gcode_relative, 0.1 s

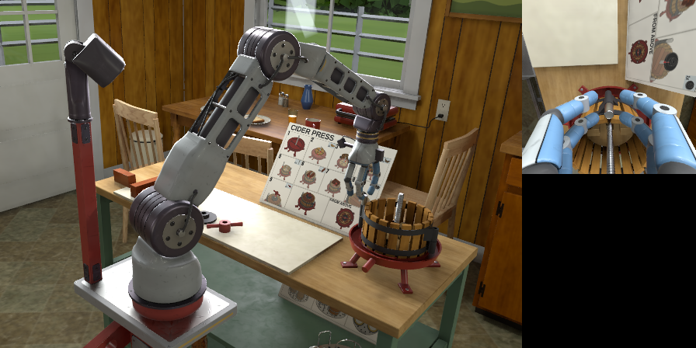R 881 -149 193, 1 1 -100, 100 -1 1, 30, tips 18 -23 147, 18 23 147, -18 23 147, -18 -23 147. Base. Camera -370 -794 759, 73 59 -36, 64 -77 4

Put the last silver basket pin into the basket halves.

G91 G1 X-5.6 Y15.6 Z8.2 A0.0 B0.0 C0.0 S30.5
